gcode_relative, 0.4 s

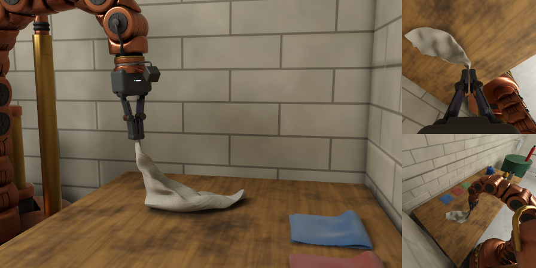R 363 286 180, 4 4 -100, 11 -99 -4, 2. Camera 1121 -24 297, -84 52 -15, 53 85 0

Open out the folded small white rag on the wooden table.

G91 G1 X3.9 Y-57.0 Z-46.5 A-1.8 B2.2 C-5.1 S0.1
